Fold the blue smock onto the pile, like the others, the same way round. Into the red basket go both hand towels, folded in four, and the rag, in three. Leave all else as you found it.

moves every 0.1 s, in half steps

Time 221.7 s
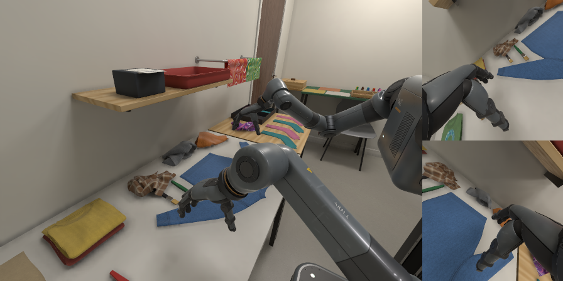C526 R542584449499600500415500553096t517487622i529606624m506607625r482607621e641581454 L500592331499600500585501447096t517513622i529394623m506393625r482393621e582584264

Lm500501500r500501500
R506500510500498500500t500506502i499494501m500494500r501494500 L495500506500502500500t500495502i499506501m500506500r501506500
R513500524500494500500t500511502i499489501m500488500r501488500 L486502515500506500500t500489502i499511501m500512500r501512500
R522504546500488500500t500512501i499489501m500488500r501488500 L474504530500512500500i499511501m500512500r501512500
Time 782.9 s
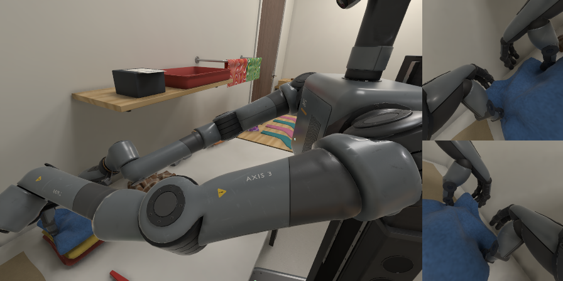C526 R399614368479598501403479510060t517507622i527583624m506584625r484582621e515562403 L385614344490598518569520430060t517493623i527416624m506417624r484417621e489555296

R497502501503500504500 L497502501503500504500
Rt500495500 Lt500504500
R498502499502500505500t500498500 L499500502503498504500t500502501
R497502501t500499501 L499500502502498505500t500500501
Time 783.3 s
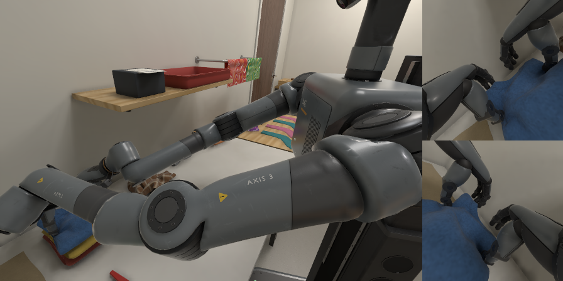C526 R399614368477597502403477509063t517504622i527583624m506583625r484583621e515563403 L385614345488597520569523431063t517496623i527417624m506417624r484417621e489556294

R499504502503500504500t500501501 L497502501503500504500t500498501
R497504501503500504500t499503501 L496504503503500504500t500498500
R496504503t499504500 L496504504503500504500t500497500
R496504503501500503500t499504500 Lt500496500
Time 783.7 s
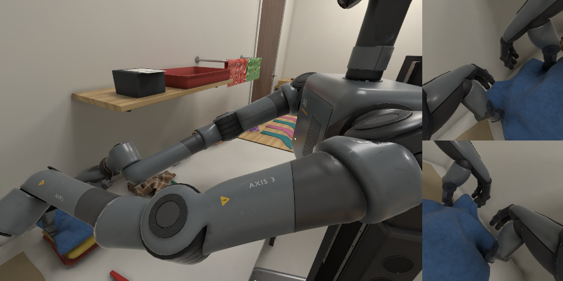C526 R398613368475597503404475509061t517506623i527583624m506583625r484583621e515563403 L384614345486597521568525431061t517494623i527417624m506417624r484417621e490557293

R497504505t500505500 L497502505t500495501
R498504504501500503500t500505500
Rt500505501 Lt500495501
Rt500505501
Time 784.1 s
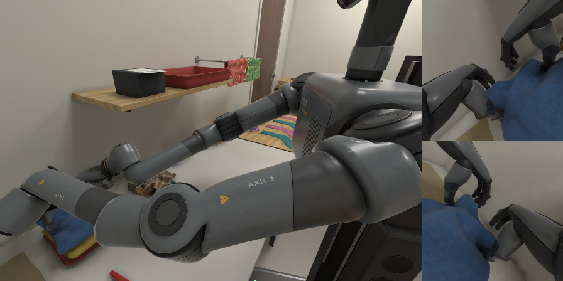C526 R398614369474597504404474509058t516509623i527583624m506583625r484583621e516563404 L384614345486597521568525431058t516491624i527417624m506417624r484417621e490557294

Lt501496500
L499504502t501496500
Rt501503500
hold
R497504501 L498502499
hold
Lt501499499
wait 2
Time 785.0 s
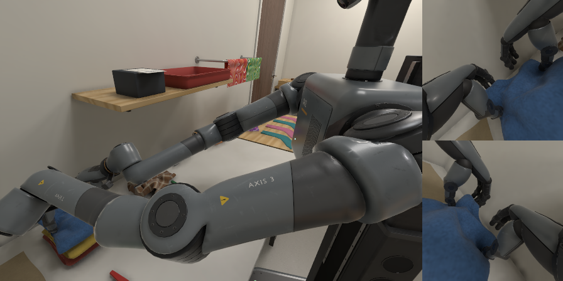C526 R398614369474597504404474509055t517511624i527583624m506583625r484583621e516563404 L384614345486597521568525431055t517488623i527417624m506417624r484417621e490557294

Rt500501499
Lt500500501
hold
R498502499
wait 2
Lt500500499
Rt501501501
hold
Lt499501500
hold
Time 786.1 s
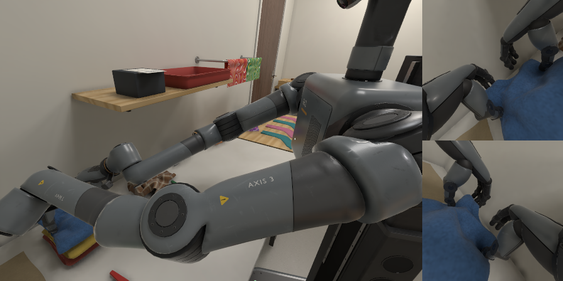C526 R398614369474597504404474509056t517511624i527583624m506583625r484583621e516563403 L384614345486597521568525431056t517490623i527417624m506417624r484417621e490557294

hold
L500502500501500503500
R497494501501500503500 L498494499t500500501
R497484501502502505500 L497484501503500504500
R497472501505502509500 L497472501505500507500
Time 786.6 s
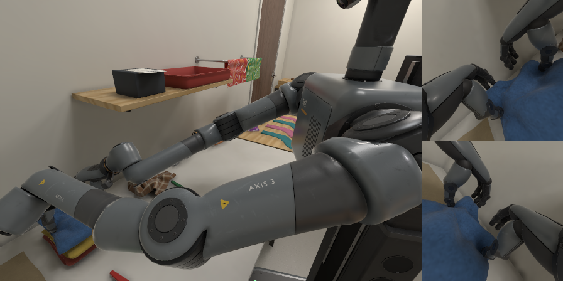C526 R398612369473596505404472509055t517511624i527583624m506583625r484583621e516563404 L384612346484596522568527432057t516490624i527417624m506417624r484417621e490557292

R501460498507500512500t500499500e498496526 L501464498506498510500
R507456495509500513500e501498530 L504460496507498512500
R513458491508500515500e502502528 L510462494508500515500
R520464487507502512500 L517464488509500513500
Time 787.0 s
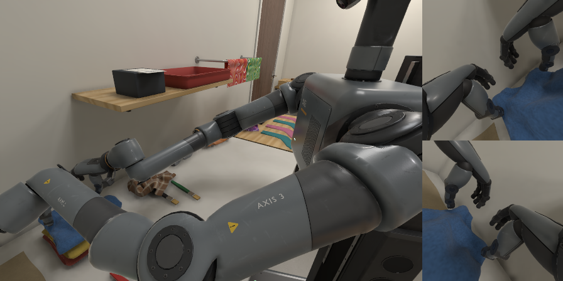C526 R399603368463593510408463508056t517511624i527583624m506583625r484583621e516563410 L384604345475593527565536434056t516490624i527417624m506417624r484417621e493560282

R525468486506502510500 L521468484508500511500
R531476482504500506500 L525476481505500507500
R536480482503500504500 L527480477503500504500e523502449
R537486480 L529486477503500504500e522500451
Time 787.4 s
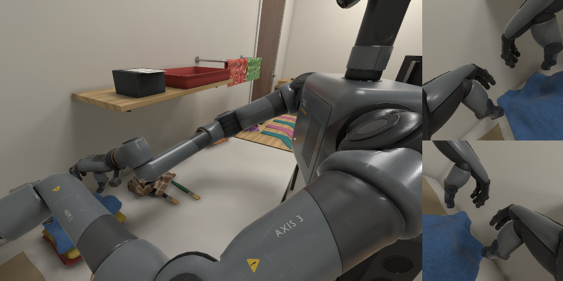C526 R405597364458590513410457507056t517511624i527583624m506583625r484583621e517565415 L389598341470590530563543436056t516490624i527417624m506417624r484417621e498562270

R537490483502500501500 L530490475
R538492481500498500500 L529490472
R540496482499496497500 L528490471
R540500486501496494500 L526490470499500497500
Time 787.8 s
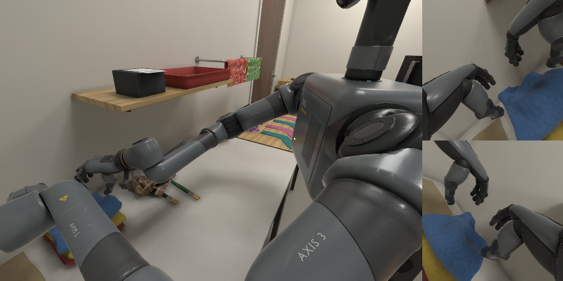C526 R413596360458590513410458505056t517511624i527583624m506583625r484583621e520568418 L395596335469590531563544436056t516490624i527417624m506417624r484417621e503562261

R539500488501496494500e507506517 L526490470496500494500
R541500489499496493500e506504519 L524492469495500491500
R542500492500494491500 L522492469495502491500
R543500494500494491500 L520492468495502493500
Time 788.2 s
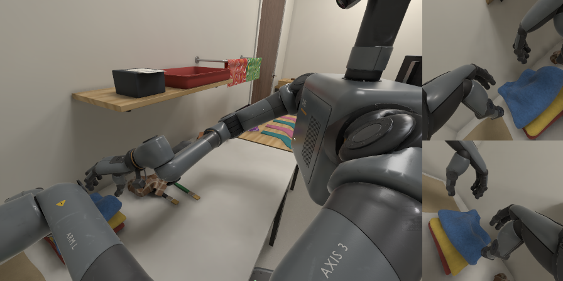C526 R422596358463592512407462502056t517511624i527583624m506583625r484583621e521570422 L401594328473592528565539434056t516490624i527417624m506417624r484417621e506559254

R542500496499496493500 L519492467495500493500
R543500499499496493500 L518494464497500492500
R543500499499496493500 L516494463497500492500
R542502501499496493500 L516494463495502493500
